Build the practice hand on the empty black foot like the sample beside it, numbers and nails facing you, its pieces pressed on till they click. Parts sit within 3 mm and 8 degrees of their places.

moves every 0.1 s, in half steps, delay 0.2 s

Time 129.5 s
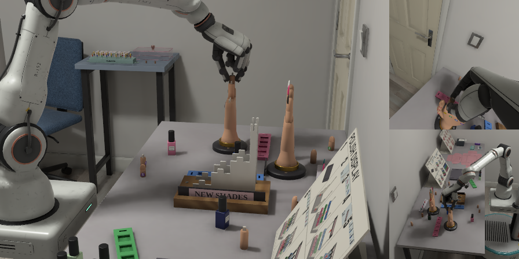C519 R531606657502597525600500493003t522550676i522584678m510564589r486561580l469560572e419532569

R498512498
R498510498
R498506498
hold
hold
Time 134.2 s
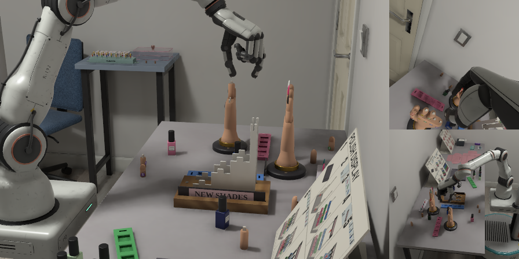C519 R538595634501600501595500469025t521534677i522599679m509562605r486557593l469556584e424534572

R491494390498532502500
R491496388498532502500
R491498388496532500500
R491500390496532502500
R491502392498532502500
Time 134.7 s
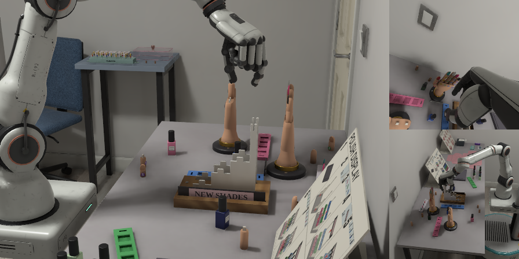C519 R536593608500600501584500445025t521534677i522599679m509562605r486557593l469556584e417530563

R491502390498532502500
R491504390498532500500
R491508392498532500500
R491512390498534502500
R491516390498534502500
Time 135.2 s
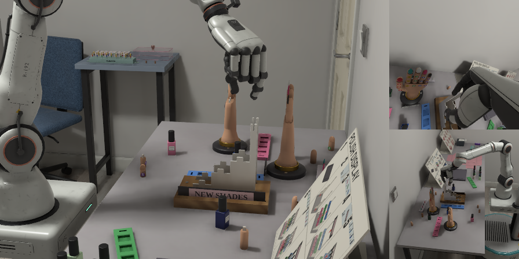C519 R533595576501600501562500422025t521534677i522599679m509562605r486557593l469556584e413528556

R493520390498532502500
R493524392498530500500
R491530392496532500500
R491534394496532500500
R493538400498530502500
